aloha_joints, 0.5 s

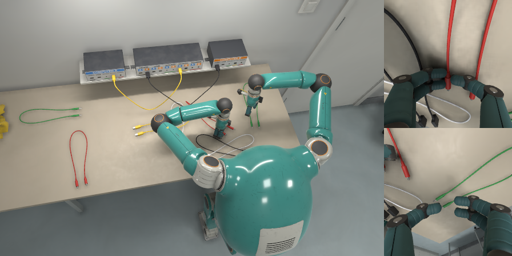R joints 119 54 -75 113 -79 98 -55, 426 -98 88, -7 -17 -98, 78 -63 5, 21, tips 0 -20 130, 12 18 131, -12 19 131. L joints 90 49 -57 125 -94 96 52, 361 61 1, -13 -9 -99, 76 -65 -4, 6, tips 0 13 130, 12 -10 131, -12 -11 131. Torso joints 354. Base. Camera -224 472 1347, 42 -18 -89, -20 -97 10
[1.570, 0.858, -0.993, 2.182, -1.640, 1.681, 0.910, 0.05, 0.000, 0.013, 0.130, 0.012, -0.010, 0.131, -0.012, -0.011, 0.131, 2.082, 0.941, -1.316, 1.976, -1.372, 1.718, -0.958, 0.17, 0.000, -0.020, 0.130, 0.012, 0.018, 0.131, -0.012, 0.019, 0.131, 0.354, 0.000, 0.000, 0.000]

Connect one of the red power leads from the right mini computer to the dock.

[1.570, 0.858, -0.993, 2.182, -1.640, 1.681, 0.910, 0.00, 0.000, -0.010, 0.111, 0.012, 0.009, 0.117, -0.012, 0.010, 0.118, 2.082, 0.941, -1.316, 1.976, -1.373, 1.718, -0.958, 0.17, 0.000, -0.020, 0.130, 0.012, 0.018, 0.131, -0.012, 0.019, 0.131, 0.354, 0.000, 0.000, 0.000]
